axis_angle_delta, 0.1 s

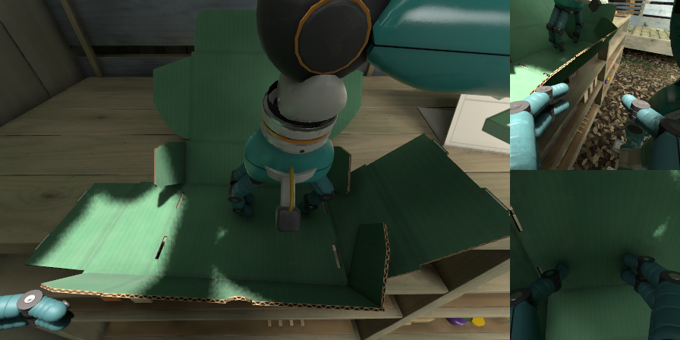R 383 -32 801, 21 2 -98, 5 100 4, 66, tips 0 -42 146, 12 42 147, -12 40 146. L 202 173 815, 35 -87 -34, -93 -37 0, 66, tips 0 42 145, 12 -41 146, -12 -41 146. Base. Head 0 42. Camera 190 -1 1042, 74 0 -67, 0 -100 0

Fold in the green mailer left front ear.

right position: 0.0 -0.1 -1.2; rotation: -0.29 0.96 0.01 0.3; gripper: 7.3; thumb: 0.0 -0.3 0.1; index: 0.0 0.9 0.1; middle: 0.0 0.0 0.0
left position: 3.4 -0.9 0.0; rotation: -0.01 0.60 0.80 0.8; gripper: 6.6; thumb: 0.0 0.0 0.0; index: 0.0 0.0 0.0; middle: 0.0 0.1 0.0
base: 0.0 0.0 0.0
